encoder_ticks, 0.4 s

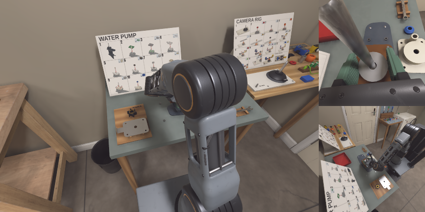R joints -9 18 117 -68 69 -49, 475 -102 105, 13 -85 -50, -99 -15 0, 53. Torso joints 424. Base. Head -14 49. Camera 16 147 590, 64 -16 -75, -25 -97 0
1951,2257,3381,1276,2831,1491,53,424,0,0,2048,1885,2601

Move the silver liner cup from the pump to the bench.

1951,2202,3353,1303,2864,1410,43,424,0,0,2048,1886,2601
